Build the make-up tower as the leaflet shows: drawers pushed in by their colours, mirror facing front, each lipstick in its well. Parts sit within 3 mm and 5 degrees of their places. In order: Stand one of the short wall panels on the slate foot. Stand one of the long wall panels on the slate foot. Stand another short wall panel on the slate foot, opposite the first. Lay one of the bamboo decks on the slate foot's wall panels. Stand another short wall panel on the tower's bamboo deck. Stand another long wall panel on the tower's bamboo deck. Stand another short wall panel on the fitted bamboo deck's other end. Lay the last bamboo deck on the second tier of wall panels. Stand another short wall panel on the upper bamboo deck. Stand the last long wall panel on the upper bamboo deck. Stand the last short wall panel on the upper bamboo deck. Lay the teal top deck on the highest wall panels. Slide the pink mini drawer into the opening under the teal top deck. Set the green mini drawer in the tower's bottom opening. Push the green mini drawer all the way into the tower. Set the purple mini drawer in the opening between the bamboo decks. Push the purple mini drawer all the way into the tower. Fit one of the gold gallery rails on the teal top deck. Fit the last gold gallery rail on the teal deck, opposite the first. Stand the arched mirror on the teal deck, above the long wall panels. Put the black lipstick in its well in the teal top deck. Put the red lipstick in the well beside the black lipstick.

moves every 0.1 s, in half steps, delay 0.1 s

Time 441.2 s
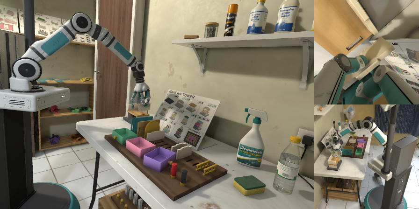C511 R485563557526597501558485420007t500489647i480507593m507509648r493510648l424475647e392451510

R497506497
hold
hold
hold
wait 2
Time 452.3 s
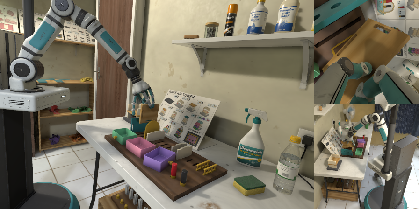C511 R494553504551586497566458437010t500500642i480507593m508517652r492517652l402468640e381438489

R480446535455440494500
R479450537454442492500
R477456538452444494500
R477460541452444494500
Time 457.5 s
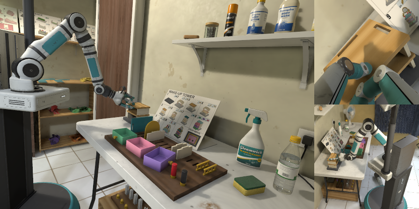C511 R465567567589540523462592487010t500500642i480507593m508517652r492517652l402468640e380449521

R497498497
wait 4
Rt500491503m502502500r498502500l506502503
Rt500486502m504504500r496504500l510503505
R499498498t500488499m508505500r493505500l510503504
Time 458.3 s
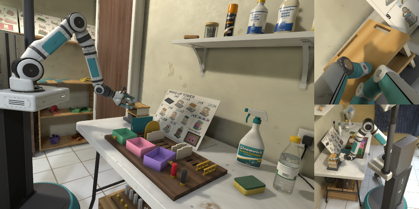C511 R465567567589540523462592487013t500497642i480507593m508518652r492518652l405469641e380449521

Rt500485501m508505500r492505500l509503503
R499498498t500493503m507505500r495503499l507502502
Rt500497505m503503499r497502499l507502502
Rm502501498r499501498l507502501
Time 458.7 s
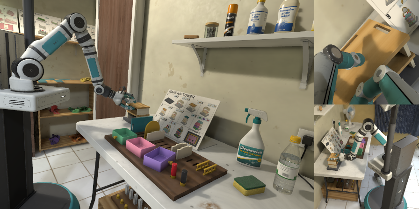C511 R465567567589540523462592487032t500482643i480507593m515523652r485522651l415472645e380449521

Rt500502501r499500498l507502501
Rm500499497r500500497l506502500
Rm499498497r500499497l503501500
hold
hold
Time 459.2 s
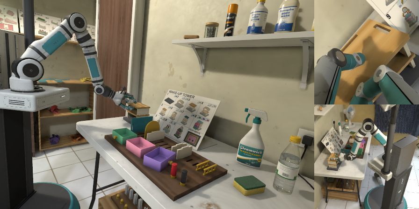C511 R465567567589539523462592487031t500483647i480507593m516522648r485522647l424475647e380449521

R487502490500498500500
R473504481
R464500470497502500500
R465492462494506500500
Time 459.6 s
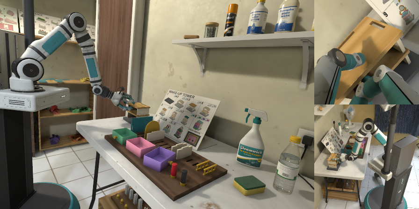C511 R461568564589540524462592487031t500483647i480507593m516521647r484522647l424475647e380449521

R487480451489516496500
R516470439482528494500
R543464424476542497500
R562462410474552501500
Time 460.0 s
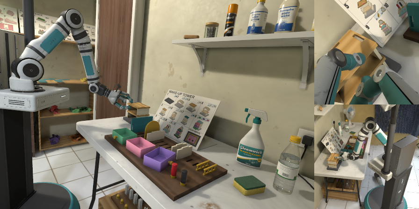C511 R461563552592539506462591483031t500483647i480507593m516521647r484522647l424475647e377446519

R573468401479560510500
R577474397485564516500
R579480395491564521500
R580486394501562526500
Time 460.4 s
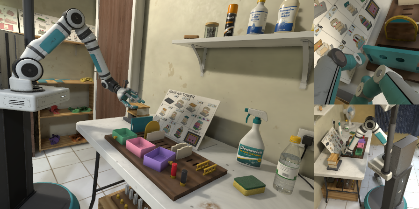C511 R475558533584543467451586488031t500483647i480507593m516521647r484522647l424475647e380446515

R583490394511560528500
R585494393519556528500
R585498393528550529500
R583502391535546528500
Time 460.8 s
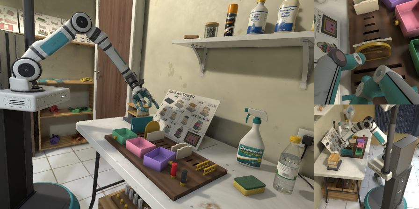C511 R494557506547563439434572523031t500483647i480507593m516521647r484522647l424475647e393451509

R580506391542538524500
R580512391548530519500
R580518391551524514500
R579524392556518510500
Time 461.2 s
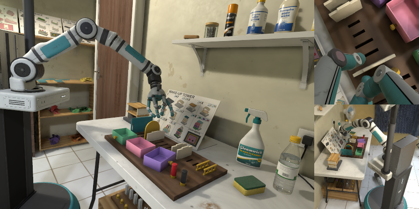C511 R512560483519587455435546561031t500483647i480507593m516521647r484522647l424475647e407460495

R576532392559510502500
R573538395560504496500
R564544406556500489500
R553548420549496484500
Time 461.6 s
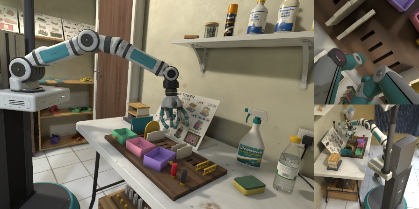C511 R528568462515599494439514578031t500483647i480507593m516521647r484522647l424475647e420476475

R535544443537496484500
R521538466525496489500
R508522488513498494500
R500508497
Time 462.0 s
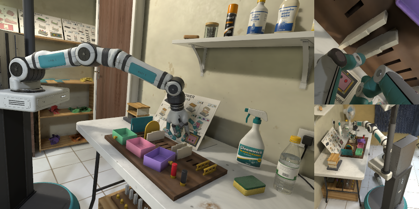C511 R536577451523595519437500578031t500483647i480507593m516521647r484522647l424475647e424492461

hold
hold
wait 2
R497498503
hold
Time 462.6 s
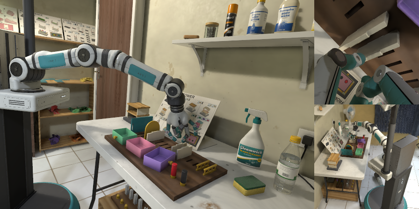C511 R536577451524595519438500578031t500483647i480507593m516521647r484522647l424475647e424493461

hold
hold
R494510500
R492520499499502498500
R494524500
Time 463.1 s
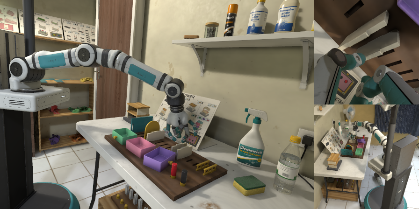C511 R536578452524595519438500578031t500483647i480507593m516521647r484522647l424475647e424493461

R497518500
R497520500
R499516498
R499510498
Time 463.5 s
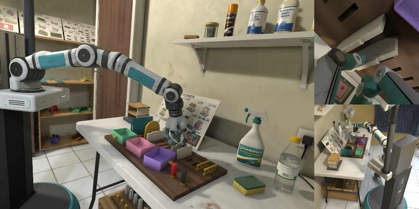C511 R535583452525595518438501579031t500483647i480507593m516521647r484522647l424475647e424494461

R497504500
R497500500
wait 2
Rt500506500m497497500r502497500
hold
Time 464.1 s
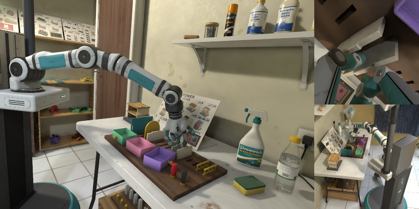C511 R536585452525595518438501579031t500483647i480507593m516521647r484522647l424475647e425495461

Rt500506500m497497500r502497500
R497498500m498497500r503497500
Rt500501500m498496500r503497500
Rm498496500r502497500
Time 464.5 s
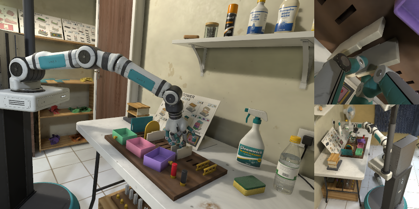C511 R536585452525595518438501579021t500490647i480507593m513518647r486519647l424475647e425495461

Rm498497500r502496500
Rm497497500r502496500
Rm497497500r502497500
Rm497497500r503497500
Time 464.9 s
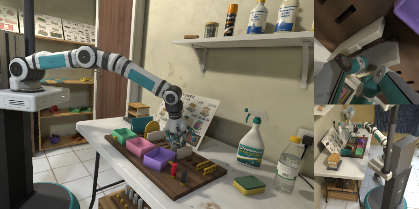C511 R536585452525595518438501579015t500490647i480507593m511515647r489515647l424475647e425495461

Rm498496500r503497500
Rm498496499r503497500
Rm497495499r502496500
Rm497495498r502496499
